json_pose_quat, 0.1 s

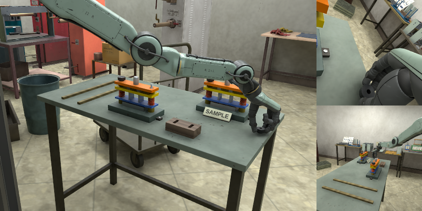R 873 -78 24, 0 0 -100, 100 -4 0, 25, tips 20 34 148, 31 78 150, 8 78 149, -13 49 75. Base. Camera 218 -998 507, 24 90 -36, 97 -24 4
{"arm": {"position": [0.873, -0.078, 0.024], "rotation": [0.001, 0.723, 0.691, 0.000], "gripper": 0.025, "thumb": [0.020, 0.034, 0.148], "index": [0.031, 0.078, 0.150], "middle": [0.008, 0.078, 0.149], "ring": [-0.013, 0.049, 0.075]}, "base": [0.000, 0.000, 0.000]}

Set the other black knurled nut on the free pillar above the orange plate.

{"arm": {"position": [0.873, -0.078, 0.032], "gripper": 0.010, "thumb": [0.021, 0.048, 0.145], "index": [0.030, 0.070, 0.148], "middle": [0.008, 0.072, 0.147], "ring": [-0.013, 0.049, 0.072]}}
